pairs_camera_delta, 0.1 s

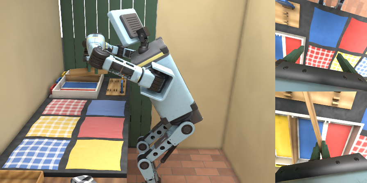R -388 -169 2079, -3 93 36, 38 34 -86, 7. L -269 -147 1745, -3 93 36, 2 36 -93, 110. Base. Camera 1569, 3 -93 -36

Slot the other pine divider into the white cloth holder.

R: position x=-25 y=+2 z=-8 rotation rx=-0.3 ry=+7.8 rz=+3.6 grip=-7 | L: position x=+0 y=+0 z=+0
